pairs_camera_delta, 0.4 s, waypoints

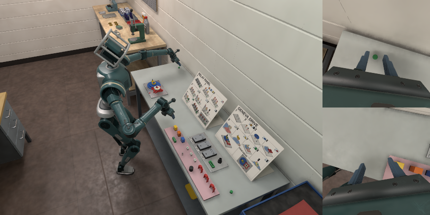R 67 62 1690, 29 46 84, 76 43 -49, 66. L 194 -481 2379, 50 46 73, 44 60 -67, 40. Base. Camera 1270, -1 -75 -66

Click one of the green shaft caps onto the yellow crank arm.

R: position x=+0 y=+0 z=+0 | L: position x=+2 y=+4 z=+7 rotation rx=+0.5 ry=-0.3 rz=-0.5 | base forward=+0 left=+0 turn_left=+0.0
